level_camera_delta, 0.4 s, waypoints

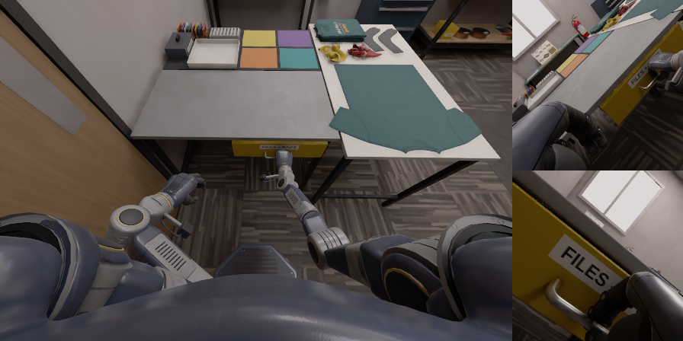R 117 772 518, 1 82 57, 1 -57 82, 0, tips 15 41 123, 24 53 125, 7 50 124, -10 42 56, -22 42 51. L -191 538 226, 9 97 24, -34 26 -91, 27, tips 15 -26 124, 23 -68 126, 6 -68 126, -10 -40 66, -22 -39 60. Base. Head 0 60. Camera 1430, 0 87 50, 100 0 0

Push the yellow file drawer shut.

R499497508500500500501t504528485i498492497m498491495r500499501l500500500 L500500500500500500501m500500500r500500500l500500500 B500500500 E501500
